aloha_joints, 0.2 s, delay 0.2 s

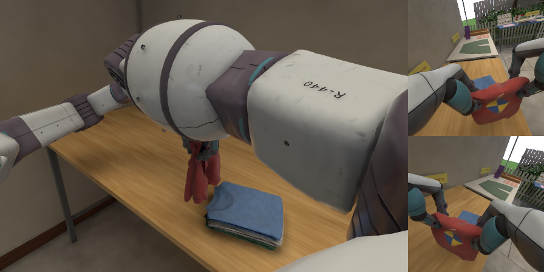R joints 148 -1 -86 107 76 -108 149, 581 270 1046, 20 27 -94, 79 -61 -1, 4, tips 20 36 153, 30 60 154, 6 61 155. L joints 97 69 -33 103 109 -86 2, 663 362 1042, -22 -27 -94, -78 62 0, 0, tips 21 -42 154, 31 -63 155, 6 -61 155. Torso joints 275. Base. Camera 393 -169 1321, 37 82 -44, 93 -36 9
[1.701, 1.206, -0.571, 1.791, 1.902, -1.501, 0.029, 0.00, 0.021, -0.042, 0.154, 0.031, -0.063, 0.155, 0.006, -0.061, 0.155, 2.584, -0.024, -1.501, 1.869, 1.330, -1.881, 2.592, 0.03, 0.020, 0.036, 0.153, 0.030, 0.060, 0.154, 0.006, 0.061, 0.155, 0.275, 0.000, 0.000, 0.000]

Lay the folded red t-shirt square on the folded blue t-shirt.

[1.739, 1.156, -0.608, 1.763, 1.864, -1.557, 0.053, 0.00, 0.023, -0.059, 0.149, 0.029, -0.051, 0.151, 0.006, -0.057, 0.152, 2.604, 0.013, -1.537, 1.877, 1.368, -1.804, 2.606, 0.00, 0.023, 0.054, 0.149, 0.029, 0.050, 0.150, 0.006, 0.055, 0.152, 0.275, 0.000, 0.000, 0.000]
